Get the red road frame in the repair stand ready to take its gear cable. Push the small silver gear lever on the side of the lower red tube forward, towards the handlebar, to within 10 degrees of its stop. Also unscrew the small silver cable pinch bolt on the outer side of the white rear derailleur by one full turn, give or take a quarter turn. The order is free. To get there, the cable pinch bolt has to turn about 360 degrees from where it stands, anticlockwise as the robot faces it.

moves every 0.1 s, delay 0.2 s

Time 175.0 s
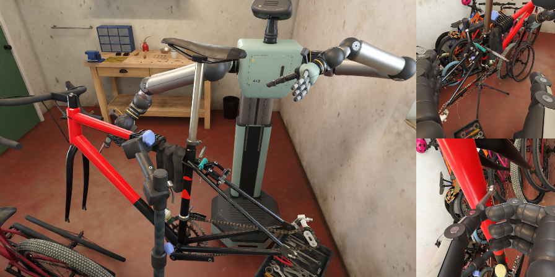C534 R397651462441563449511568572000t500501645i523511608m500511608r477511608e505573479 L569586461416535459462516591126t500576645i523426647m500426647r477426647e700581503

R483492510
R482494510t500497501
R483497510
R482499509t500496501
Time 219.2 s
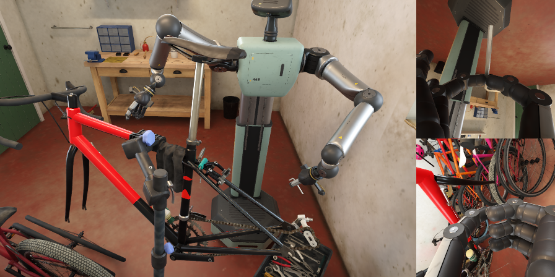C534 R404647516441562449511569572000t500500645i523511608m500511608r477511608e462544512 L606707467476581553415510448000t500510628i523423645m500494631r477422645e662605477

R501486501e499486498 L501486501e496486499
hold
hold
L501500501
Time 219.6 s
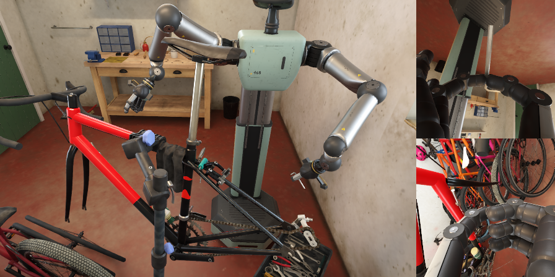C534 R404638516441563449511569572000t500500645i523511608m500511608r477511608e462536512 L606699467476581553415510448000t500510628i523423645m500494631r477422645e662597477

hold
hold
R502498502 L500497498493502500500
L499496494486505501500
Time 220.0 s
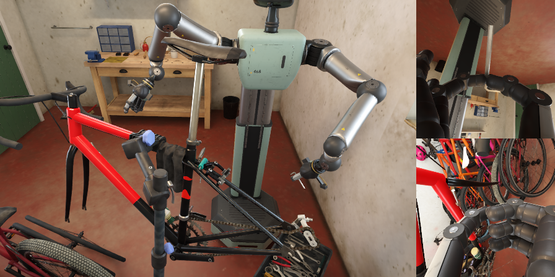C534 R404639516441563449511569572000t500500645i523511608m500511608r477511608e462535512 L606699467477581554415510448000t500510628i523423645m500494631r477422645e661597477

L499495492484506501500
L499495492484505501500
L498495492483504502500
L499495492482503502500
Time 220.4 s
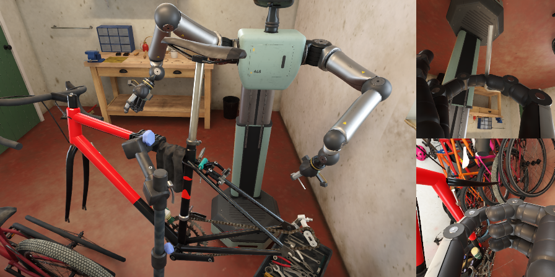C534 R404638516441563449511569572000t500500645i523511608m500511608r477511608e462535512 L606698464479588542412501452000t500510628i523423645m500494631r477422645e666594479

L499496493483501502500
L499496493483500502500
L499496493483500501500
L499495492482499501500
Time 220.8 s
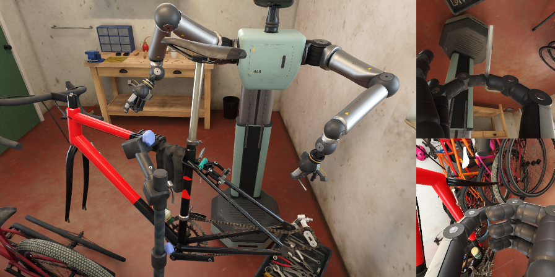C534 R404638516441563449511569572000t500500645i523511608m500511608r477511608e462535512 L604696460478596519410488458000t500510628i523423645m500494631r477422645e675591482

L498496492482498501500
L498496493483497501500
L499497493484495501500
L499497493484494501500
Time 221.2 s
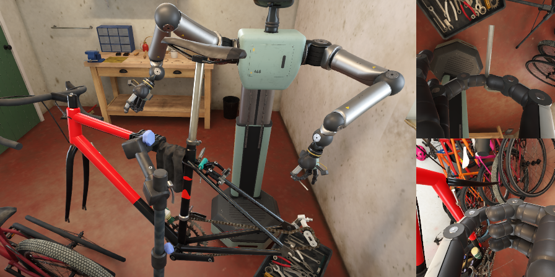C534 R404638516441563449511569572000t500500645i523511608m500511608r477511608e462535512 L604695455477597493411476461000t500510628i523423645m500494631r477422645e681590486

L498497493484493501500
L499496492484492501500
L499497492485491500500
L498497492485490500500e493507497
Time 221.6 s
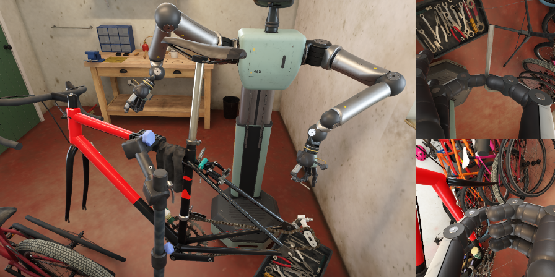C534 R404638516441563449511569572000t500500645i523511608m500511608r477511608e462535512 L602693451477592468415465461000t500510628i523423645m500494631r477422645e685593489

L497497492486489500500e490509495
L498497492487489499500
L497497492488488499500
L497496492489487499500
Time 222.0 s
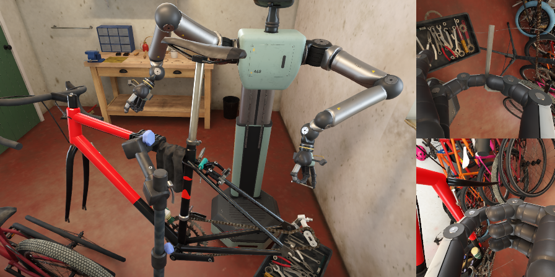C534 R404638516441563449511569572000t500500645i523511608m500511608r477511608e462535512 L602692447484583446421457457000t500510628i523423645m500494631r477422645e683596488

L497497491490486498500
L497497491490485498500
L496496491491485498500
L495496491492485497500e476565522
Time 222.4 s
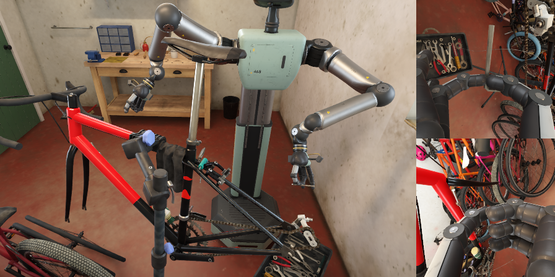C534 R404638516441563449511569572000t500500645i523511608m500511608r477511608e462535512 L601691442497573432428451451000t500510628i523423645m500494631r477422645e676604486

L496496490493484497500e475571533
L499497491494483497500e474559533
L500497491495484497500e474538522
L499497492497487497500e476521511
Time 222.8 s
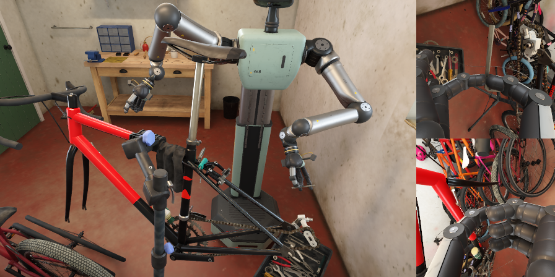C534 R404638516441563449511569572000t500500645i523511608m500511608r477511608e462535512 L599689437516564425439447441000t500510628i523423645m500494631r477422645e665630494

L499498495498493498500m500509494e485508503
Le494501499
L502499501
hold
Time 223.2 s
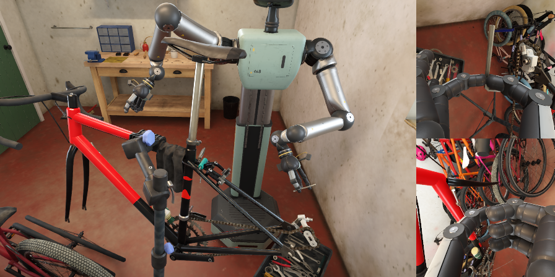C534 R404638516441563449511569572000t500500645i523511608m500511608r477511608e462535512 L598688434532560427448446433000t500510628i523423645m500494631r477422645e656642501

hold
hold
L498500497501497498500
L496501492502494495500
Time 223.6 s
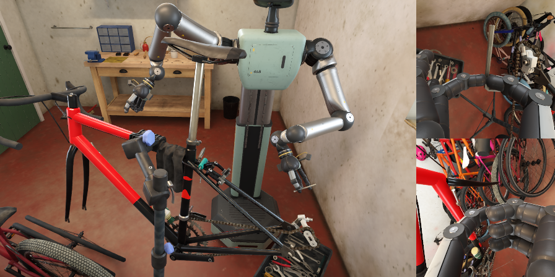C534 R404638516441563449511569572000t500500645i523511608m500511608r477511608e462535512 L599688434532560427448446434000t500510628i523423645m500494630r477422645e656642501

L494502487504491492500
L493502484505489490500
L493503484505488489500
L493503484504488489500
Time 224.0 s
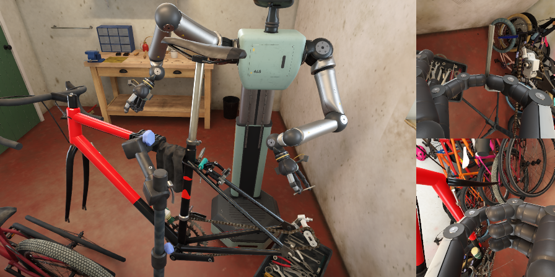C534 R404638516441563449511569572000t500500645i523511608m500511608r477511608e462535512 L597689430542560432450452427000t500510628i523423645m500494630r477422645e647644501

L493503484504489489500
L493502484505490489500
L494502487504491491500
L497501492502493494500
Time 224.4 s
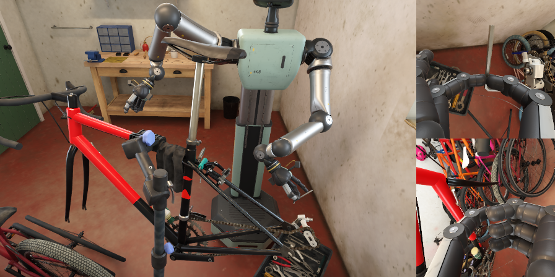C534 R404638516441563449511569572000t500500645i523511608m500511608r477511608e462535512 L594691423563555446458466416000t500510628i523423645m500494630r477422645e628640496

L500500497
L501499500
hold
hold
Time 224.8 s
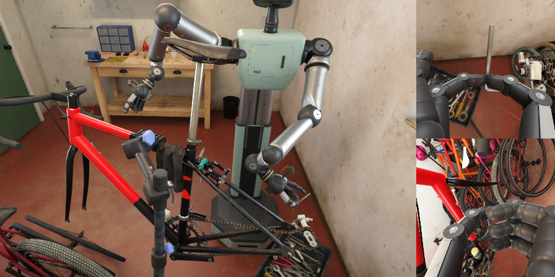C534 R404639516441563449511569572000t500500645i523511608m500511608r477511608e462535512 L592692419574550455463474411000t500510629i523423645m500494630r477422645e614632492

hold
hold
hold
L502498502
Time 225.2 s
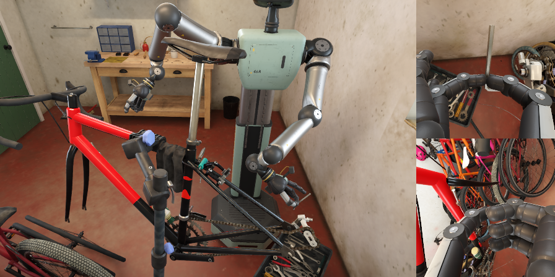C534 R404638516441562449511569572000t500500645i523511608m500511608r477511608e462535512 L592692419573551455463473411000t500510629i523423645m500494630r477422645e614632492

hold
L502499502
hold
hold
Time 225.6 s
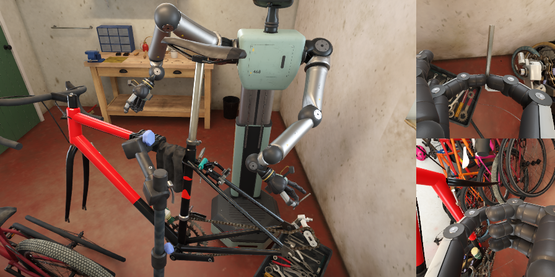C534 R404638516441563449511569572000t500500645i523511608m500511608r477511608e462535512 L592691419573551455463473411000t500510629i523423645m500494630r477422645e614632492

L509494494500500499500
L518489486500500498500m500509496
L522486484501498498500
L519487488502496498500
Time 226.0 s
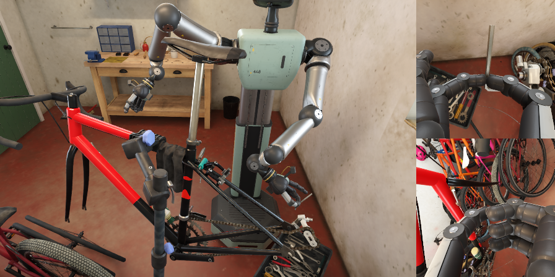C534 R404638516441563449511569572000t500500645i523511608m500511608r477511608e462535512 L594690417574550455463474411000t500510629i523423645m500494630r477422645e615632491

L511491494501496499500
hold
hold
L501498502
